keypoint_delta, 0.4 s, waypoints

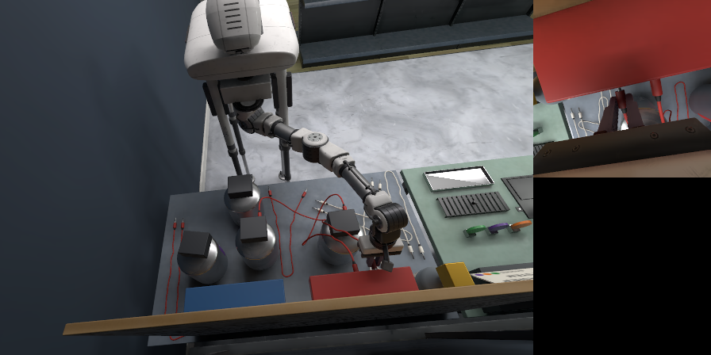R 263 833 197, 2 97 -26, -100 0 -7, 15. Base. Camera 1910, -8 84 54, 100 9 0

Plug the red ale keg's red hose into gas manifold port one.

R499501490488498496517499498 B500501500
